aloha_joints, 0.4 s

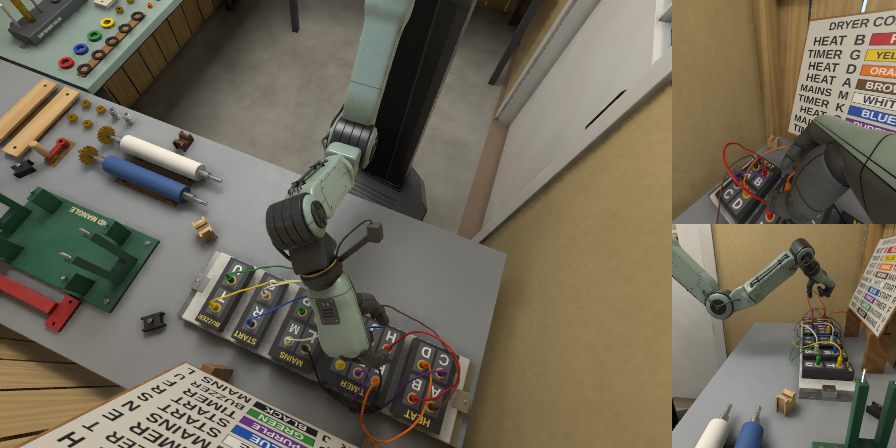R joints -11 37 91 38 -91 10, 685 297 227, -24 53 -82, 90 44 3, 21, tips 19 29 148, 20 84 150, 8 52 91, -13 49 80. Torso joints 606. Base. Camera 789 249 852, -36 -19 -91, -50 86 2
[-0.190, 0.643, 1.597, 0.657, -1.590, 0.175, 0.18, 0.019, 0.029, 0.148, 0.020, 0.084, 0.150, 0.008, 0.052, 0.091, -0.013, 0.049, 0.080, 0.606, 0.000, 0.000, 0.000]

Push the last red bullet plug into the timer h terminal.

[-0.283, 0.572, 1.835, 0.614, -1.690, 0.331, 0.18, 0.019, 0.028, 0.148, 0.020, 0.084, 0.150, 0.008, 0.052, 0.090, -0.013, 0.048, 0.080, 0.606, 0.000, 0.000, 0.000]
